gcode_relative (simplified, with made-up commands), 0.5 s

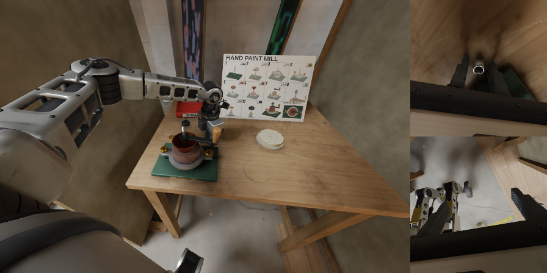R 269 -380 155, 0 0 -100, 0 -100 0, 110. L 501 193 13, 0 0 -100, -57 -82 0, 33. Base. Head 25 42. Camera 116 35 412, 67 31 -67, 42 -91 0

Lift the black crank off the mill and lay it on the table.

T2 G91 G1 X-0.4 Y0.8 Z23.3 A0.0 B0.0 C0.0 S34.2
